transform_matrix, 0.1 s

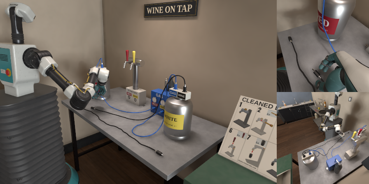R 371 -260 846, -40 31 -86, 89 36 -28, 31, tips 15 24 124, 24 70 126, 6 70 125, -10 40 66, -21 39 59. Base. Camera -691 -1252 1363, 82 47 -32, 50 -87 1
matrix: -0.227 0.889 -0.397 0.371 0.877 0.364 0.313 -0.260 0.423 -0.278 -0.863 0.846; gripper: 0.031; thumb: 0.015 0.024 0.124; index: 0.024 0.070 0.126; middle: 0.006 0.070 0.125; ring: -0.010 0.040 0.066; little: -0.021 0.039 0.059
base: 0.000 0.000 0.000

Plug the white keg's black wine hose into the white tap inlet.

matrix: -0.221 0.943 -0.251 0.362 0.940 0.274 0.204 -0.272 0.261 -0.191 -0.946 0.807; thumb: 0.014 0.024 0.125; middle: 0.006 0.070 0.126; ring: -0.010 0.040 0.065
